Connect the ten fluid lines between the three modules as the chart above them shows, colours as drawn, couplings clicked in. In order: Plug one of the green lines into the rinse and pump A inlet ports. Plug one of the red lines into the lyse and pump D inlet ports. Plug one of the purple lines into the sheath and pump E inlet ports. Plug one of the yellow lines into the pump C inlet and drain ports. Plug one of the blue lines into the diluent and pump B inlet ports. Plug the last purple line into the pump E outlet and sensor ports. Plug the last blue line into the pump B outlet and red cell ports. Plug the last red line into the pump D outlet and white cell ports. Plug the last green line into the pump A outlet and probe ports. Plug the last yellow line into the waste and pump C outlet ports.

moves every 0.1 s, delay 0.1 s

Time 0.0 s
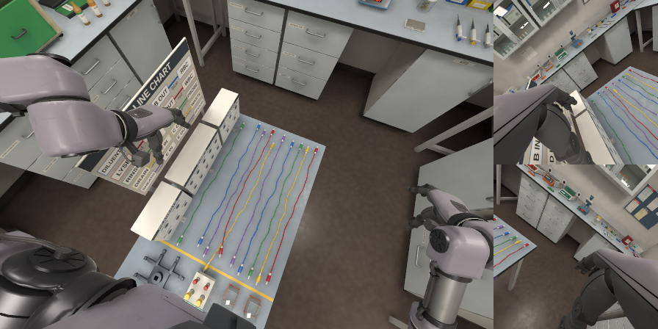C569 R620643260500600500543500590096t515488623i526605624m505606625r484606622l460602603e588636172 L451609301500600500456500410096t515512623i526395624m505394625r484394622l460398603e361548266

hold
R500497500 L500497500
R500490500e500491500 L500490500e500490500
R500482500e500482500 L500482500e500482500
R500476500e501477500 L500476501e500477500
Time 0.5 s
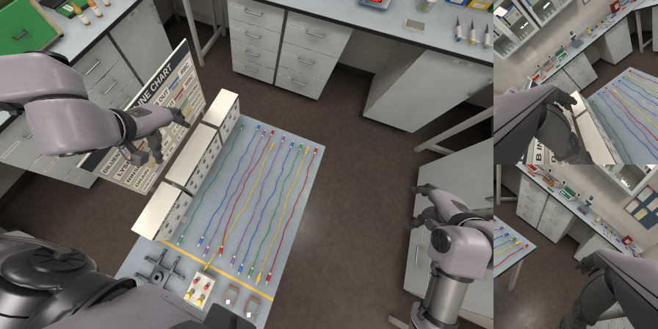C569 R620642260500600500543500590096t515488623i526605624m505606625r484606622l460602603e589637172 L451608301500600500457500410096t515512623i526395624m505394625r484394622l460398603e361548266

R500476500e502477500 L500476500e500476499
R500478500e501478500 L500478500e500478500
R500484500e497481499 L500484500e500483502
R500494500
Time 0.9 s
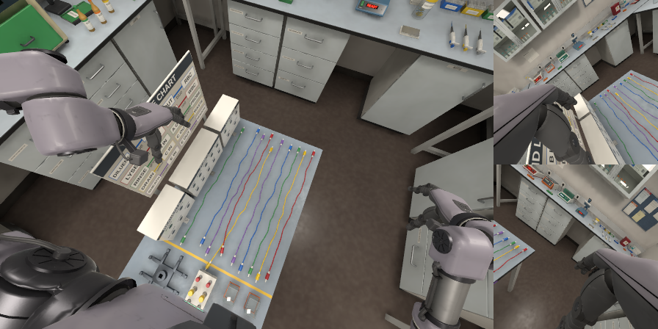C569 R620641260500600500543500590096t515488623i526605624m505606625r484606622l460602603e589637172 L451608301500600500457500410096t515512623i526395624m505394625r484394622l460398603e361548266

hold
hold
L500499500
hold
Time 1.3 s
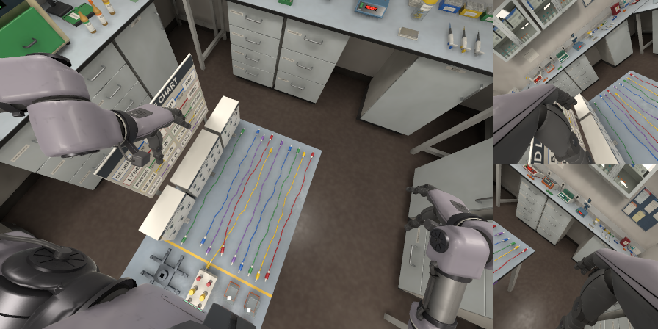C569 R620643260500600500543500590096t515488623i526605624m505606625r484606622l460602603e588636172 L451609301500600500457500410096t515512623i526395624m505394625r484394622l460398603e361548266

hold
B501498504
B502494510
B503489518
B505485525
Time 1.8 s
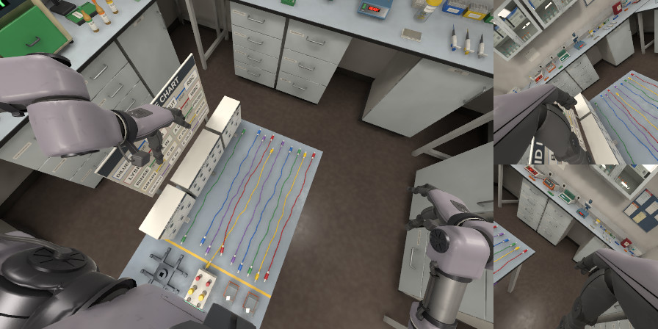C569 R620643260500600500543500590096t515488623i526605624m505606625r484606622l460602603e588636171 L451609301500600500456500410096t515512623i526395624m505394625r484394622l460398603e361548267

B506482531
B508478538
B509474545
B511470551
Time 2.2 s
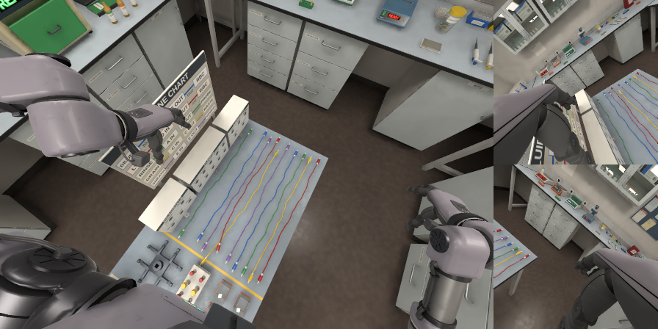C569 R620643260500600500543500590096t515488623i526605624m505606625r484606622l460602603e587636170 L451609301500600500456500410096t515512623i526395624m505394625r484394622l460398603e361548268

B512467556
B513465561
B514463565
B516459571
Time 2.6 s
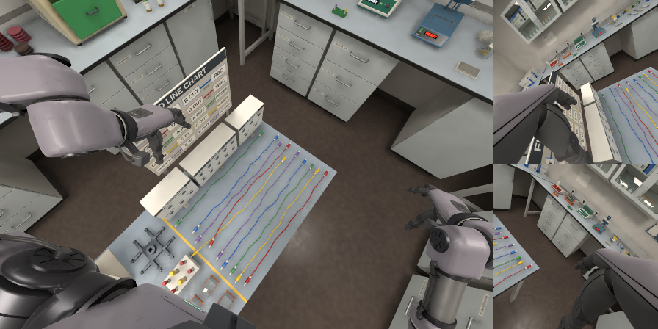C569 R620643260500600500543500590096t515488623i526605624m505606625r484606622l460602603e586636170 L451609301500600500457500410096t515512623i526395624m505394625r484394622l460398603e361548269

B517456575
B518455578
B519453582
B519452584
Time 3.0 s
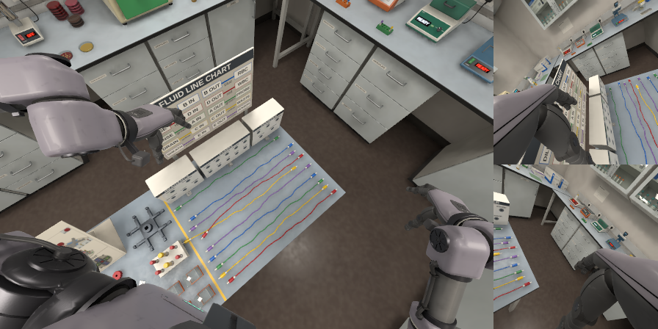C569 R620643260500600500543500590096t515488623i526605624m505606625r484606622l460602603e585636169 L451609301500600500457500410096t515512623i526395624m505394625r484394622l460398603e360548270

B519451586
B520450587
B520451586
B520451586
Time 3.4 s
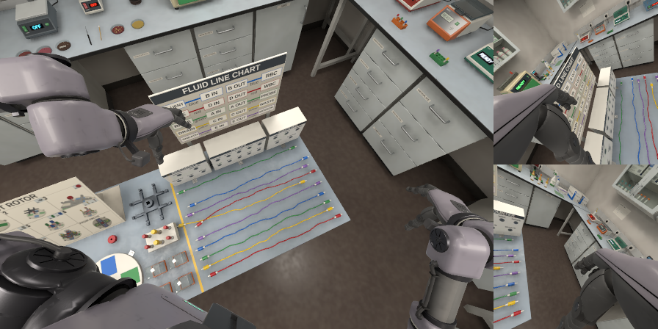C569 R620643260500600500543500590096t515488623i526605624m505606625r484606622l460602603e585636169 L451609301500600500457500410096t515512623i526395624m505394625r484394622l460398603e360548271

B519451586
B520450586
B519452584
B519453582
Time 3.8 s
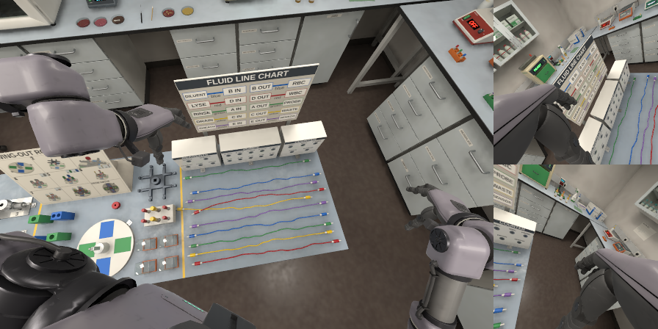C569 R620643260500600500543500590096t515488623i526605624m505606625r484606622l460602603e585636169 L451609301500600500457500410096t515512623i526395624m505394625r484394622l460398603e360548271

B517455578
B517457575
B516459571
B515461567
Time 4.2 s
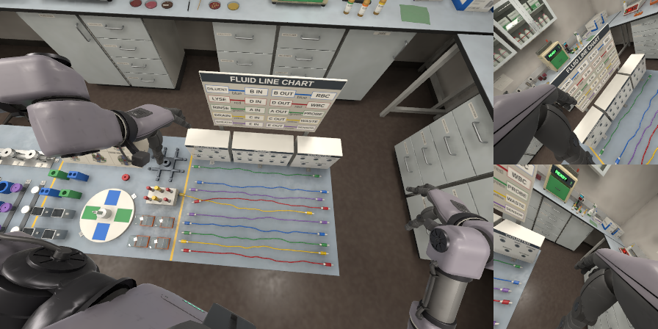C569 R620643260500600500543500590096t515488623i526605624m505606625r484606622l460602603e588636172 L451609301500600500457500410096t515512623i526395624m505394625r484394622l460398603e361548266

B513465561
B512468557
B511470552
B509474545
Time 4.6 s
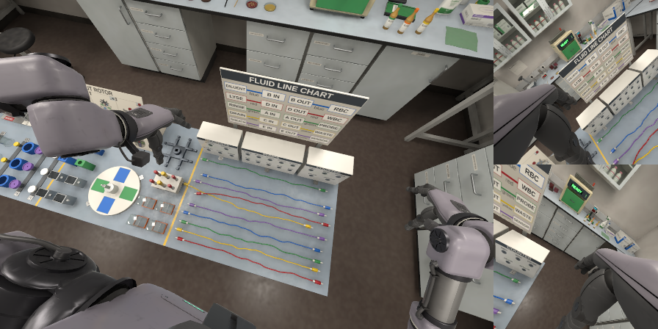C569 R620643260500600500543500590096t515488623i526605624m505606625r484606622l460602603e586636170 L451609301500600500457500410096t515512623i526395624m505394625r484394622l460398603e361548269

B508477539
B506481532
B505485525
B503490518
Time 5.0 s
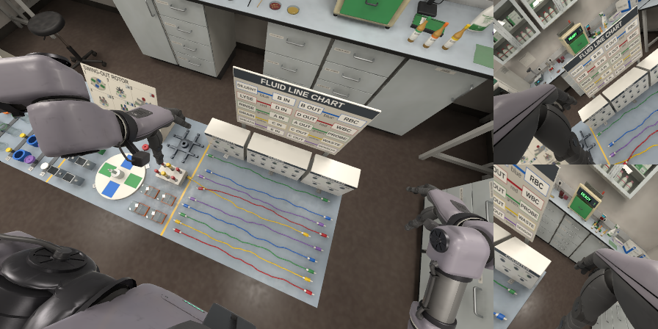C569 R620643260500600500543500590096t515488623i526605624m505606625r484606622l460602603e587636171 L451609301500600500457500410096t515512623i526395624m505394625r484394622l460398603e361548268

B502494511
hold
hold
hold
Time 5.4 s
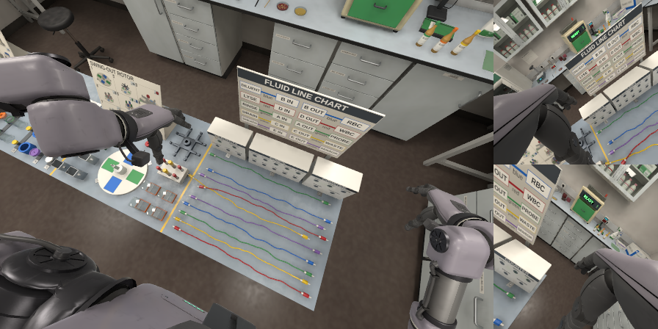C569 R620643260500600500543500590096t515488623i526605624m505606625r484606622l460602603e588636172 L451609301500600500457500410096t515512623i526395624m505394625r484394622l460398603e361548266

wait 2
Lm500502500
Lm500519499r501511501l500502501
Lm500544485r504542494l505524507
Li500501500m500556462r505563467l511553495
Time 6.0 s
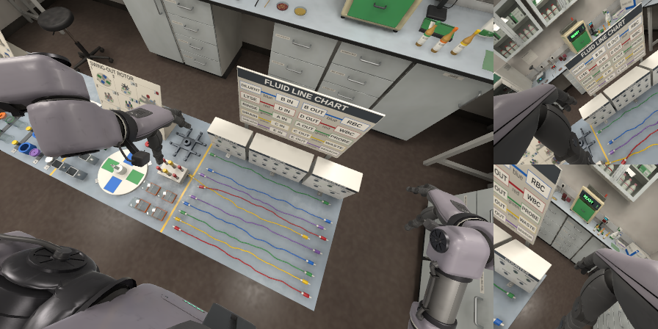C569 R620643260500600500543500590096t515488623i526605624m505606625r484606622l460602603e588636172 L451609301500600500457500410092t515512623i526395624m505415623r485409623l462404606e361548266

Lm500543456r504552447l512561467
Lm500519468r501524456l508540453
Lr500505478l502512465
Lm500501494r500501493l499499484
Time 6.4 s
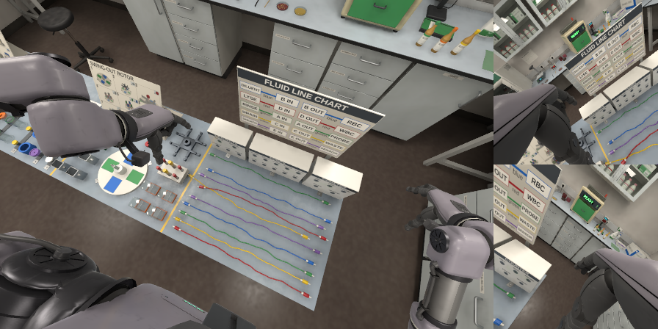C569 R620643260500600500543500590096t515488623i526605624m505606625r484606622l460602603e588636172 L451609301500600500457500410071t515512623i526396624m505456579r489460571l473464566e361548266

Lm500500495r500500495l500499494
Rm500498500 Ll500500496
Rm500481499r501490501l500498501
Rm500456485r504458494l505476507
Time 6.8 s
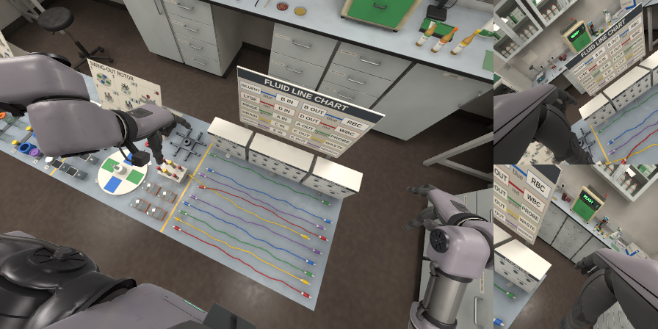C569 R620643260500600500543500590096t515488623i526605624m505605625r484606622l460602603e588636172 L451609301500600500457500410071t515512623i526396624m505456575r489460567l473463560e361548266

Ri500499500m500444462r505436467l511447495
Rm500457456r504448447l512439467
Rm500481468r501476456l508460453
Rr500496478l502488465
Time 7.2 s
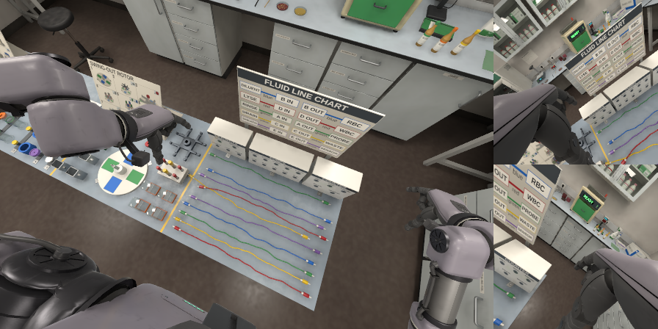C569 R620643260500600500543500590071t515488623i526604625m505544582r489540575l473537577e588636172 L451609301500600500457500410071t515512623i526396624m505456574r489460566l473463560e361548266

Rm500499494r500499493l499501484
Ri500499501m500500495r500500495l500501494 Li500501501
R498499503501496499500t500503501i499492501l500500496 L510497487493500494500t500497501i499508501e500500500
R496498508503490497500t500507501i499489501 L524492468482499485500t500493501i499511501e500501500
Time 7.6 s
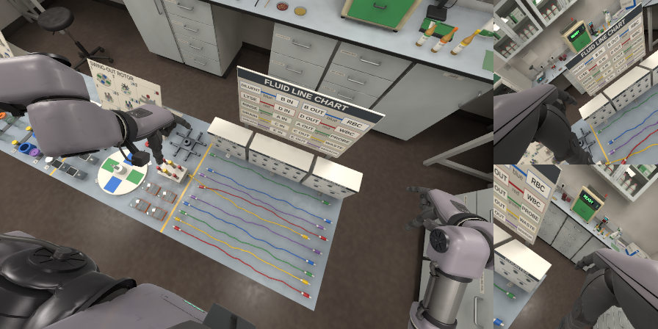C569 R620643261500600500543500590071t515488623i526604625m505543575r489540568l473538561e588636172 L451609301501600499457499410071t515512623i526396625m505456574r489460566l473463560e361548266

R494497512505487496500t500510501i499487500 L534485457474498479500t500490501i499513500
R493497513506486496500t500511501i499489500 L537478455471498477500t500489501i499511500
R493497512506485496500t500510500i499489500 L537471459471496477500t500490500i499511500
R493497512506485495500t500511500i499489500 L535465465470494477500t500489500i499511500
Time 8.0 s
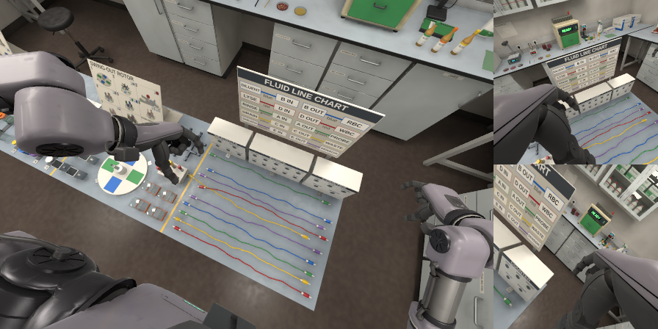C569 R617641266506599508522490597049t515501625i524586626m505544574r489540567l473537560e588636171 L468600279532586460456476414049t515499625i524414626m505456574r489460566l473463560e361547266

R492496512506486495500t500511500i499489500 L532460472470493477500t500489500i499511500
R492496511507487495500t500511500i499489500 L530455479470492477500t500489500i499511500
R493495511507487494500t500511500i499489500 L527452486470490477500t500489500i499511500
R493496511507487494500t500509500i499489500 L524451494469489478500t500491500i499511500
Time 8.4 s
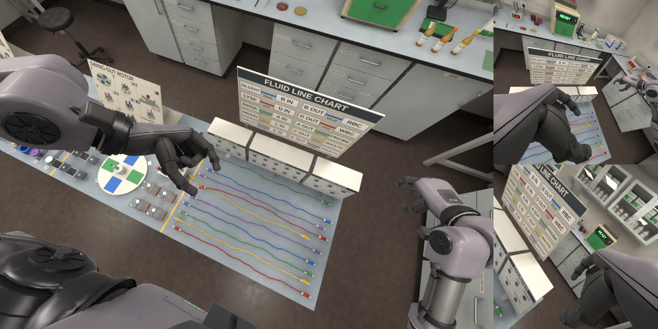C569 R614640272512597519501481598029t515514625i523573626m505544574r489540567l473537560e588636171 L481580269560549436455454423029t515486625i523427626m505456574r489460566l473463560e361548267

R492495511508487494500t500508500i500495500 L520451503469488479500t500492500i500505500
R492495510508487494500t500508500i500495500 L516453511470488481500t500492500i500505500
R493495510508488493500t500510500i500497500 L512455518469487481500t500490500i500503500
R493495510509488493500t500504499i499493499r500500499 L509457525468486482500t500496499i499507499r500500499
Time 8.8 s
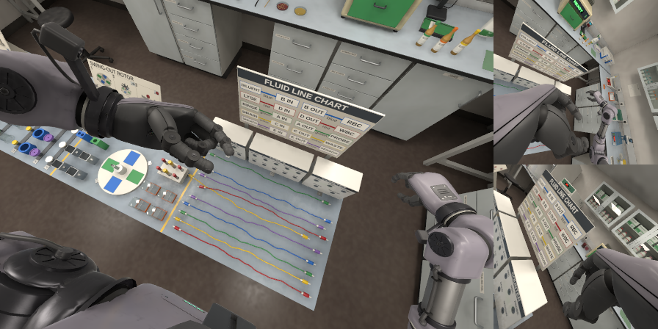C569 R612637276516594531482472594017t515522625i522566626m505544574r489540567l473537560e588636171 L488561271576507436453438437017t515478625i522434626m505456574r489460566l473463560e361550267

R492495509509489493500t501517495i498481493m500500497r500500497l500500498 L504464532469485484500t501483495i498519493m500500497r500500497l500500498
R492495508510489493500t500501500i500501500m500499500r500500499l500501500 L501469538468484485500t500499500i500499500m500501500r500500499l500499500
R492495508510489493500t500502500i500501500m500500501 L498476543467485485500t500498500i500499500m500500501r500500501
R494495507510490492500t501508498i500496498m500500499r500500499l500500499 L495483545467485487500t501492498i500504498m500500499r500500499l500500499
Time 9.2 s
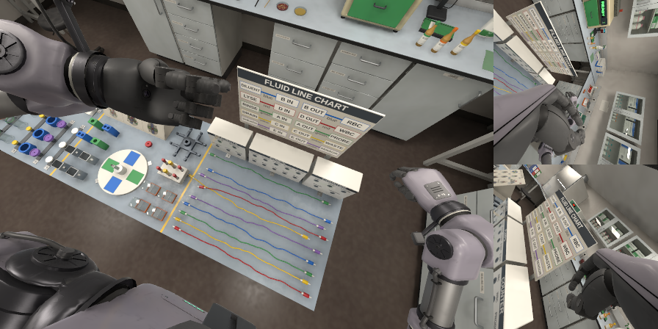C569 R609635281520587546464463586002t516532623i521556623m505543573r489540565l473538559e588636169 L490545285585465460450424459002t515468623i521444623m505457573r489460565l473462559e360555268

R493495507510491492500t499498501i500504501m500500501r500500501l500499500 L492491549466485488500t500502501i501496501m500499501r500500501l500501500
R493496506510491492500t499497501 L490499551466485489500
R493497505511491491500t499493502m500500501l500500501 L488508551466485491500t499507502l500500501
R494497504511492491500 L486516550466486492500
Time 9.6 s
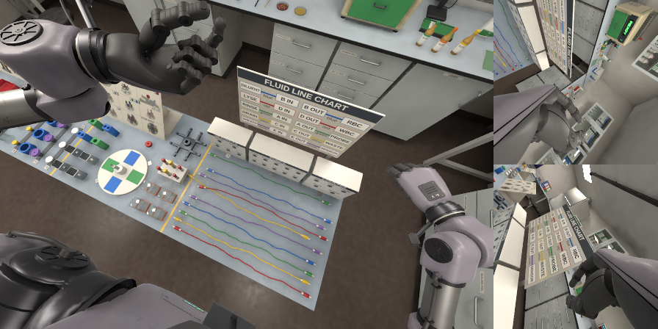C569 R606633284523576560448457574006t515531624i522562625m505543574r489540566l473537559e588636167 L487541308582442501443419487007t515469624i522438625m505456574r489460566l473463559e360560270

R494499502511493491500 L485525546467487493500
R494500501512494490500 L485533544465487493500
R495504498511495490500 L484541540465487494500
R495507495511496489500 L484548536465488494500
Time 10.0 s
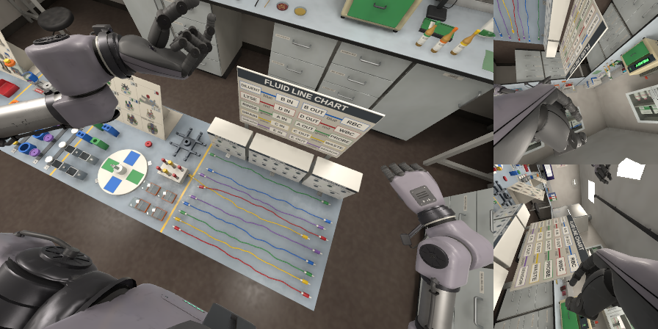C569 R604632285527562574435455561009t515529624i522563625m505543574r489540566l473538559e587636162 L480553329572446544435426515009t515471624i522437625m505456575r489460566l473462559e360568270

R495512491509496490500e500495478 L485550529467490495500
R495516487506497492500e497490477 L487547520472492496500
R497517486504499492500 L488546516474493496500e500516496
R496523484502499494500 L488555512472493496500e500524495
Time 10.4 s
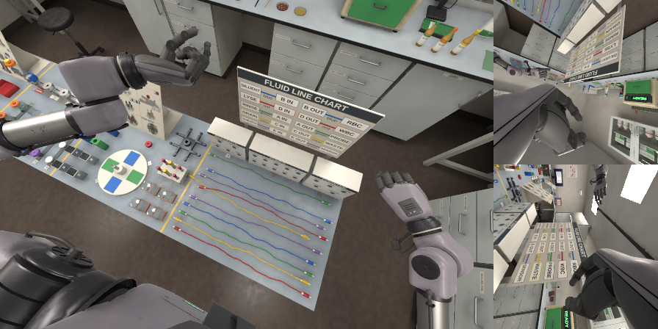C569 R602637281531549581426458553009t515529624i522563625m505543574r489540566l473538559e586634154 L474574341561469573427442536009t515471624i522437625m505456575r489460566l473462559e360575269

R495522483500499495500 L489559508471493496500e502527492
R496523482498499496500 L489562502470494495500e500529492
R495523481497499497500 L489564497470494495500
R496522482497499497500 L490562492472494495500
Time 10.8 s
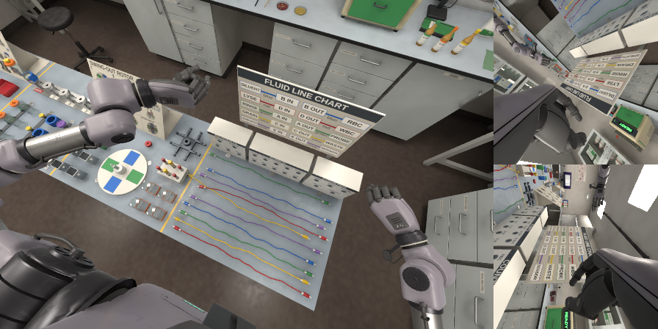C569 R600647273534547581422465552009t515529624i522563625m505543574r489540566l473538559e586629143 L468604344551503586419469550009t515471624i522437625m505456575r489460566l473462559e360589265

R495522481496500498500 L490562488473494495500
R494522481495499499500 L491563484474494495500
R493521481494499500500 L491561481475494495500
R494521480494499500500 L492560476476494494500
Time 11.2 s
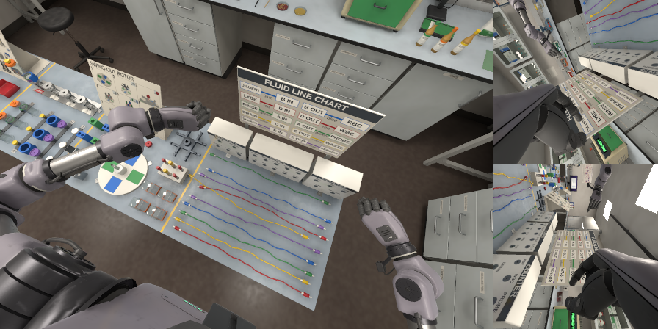C569 R597656266534551579421469554009t515529624i522563625m505543574r489540566l473538559e585627138 L464629339546529584414492550009t515471624i522437625m505456575r489460566l473462559e361600259

R493521480494499500500 L490560473477493494500
R493520480494498500500 L490559470478492495500
R493519480494498500500 L490556469480492495500
R494516483494499501500 L491546472484493496500
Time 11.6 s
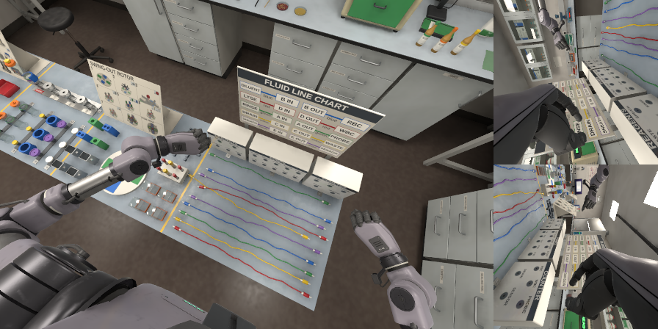C569 R594665257532558575420474555009t515529624i522563625m505543574r489540566l473538559e585623132 L460655327540552576409514539009t515471624i522437625m505456575r489460566l473462559e363612247

R495512487495499501500 L492536476488495497500
R497508491 L494524484492496499500
R498505494498499500500 L496515490495497500500
L498507496497499500500
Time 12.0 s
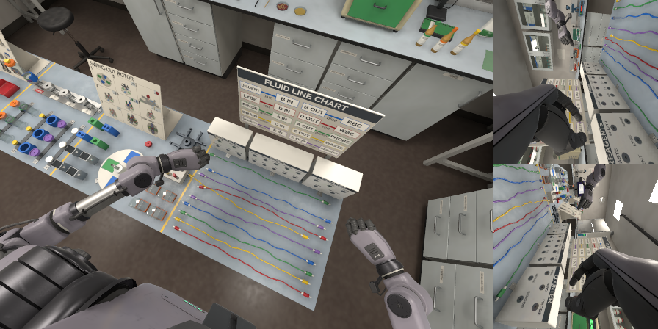C569 R592670252531562572420476555009t515529624i522563625m505543574r489540566l473538559e585619129 L457669318537562570407523529009t515471624i522437625m505456575r489460566l473462559e364618236

hold
hold
hold
R500500500 B500501500
L500500500 B503509500
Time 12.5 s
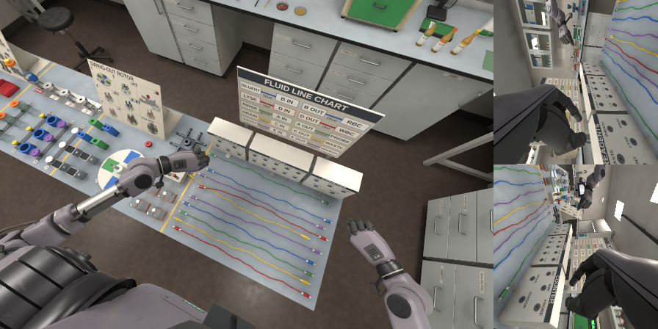C569 R592670252531563572420477555009t515529624i522563625m505543574r489540566l473538559e585619129 L456670317537563569407523529009t515471624i522437625m505456575r489460566l473462559e365619235

B507521500
B509529500
B508526500
B505514500
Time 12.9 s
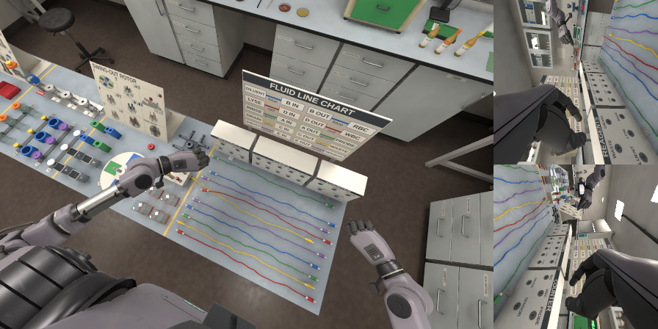C569 R592670252531563572420477555009t515529624i522563625m505543574r489540566l473538559e585619129 L456670317537563569407523529009t515471624i522437625m505456575r489460566l473462559e365619235

hold
hold
hold
hold
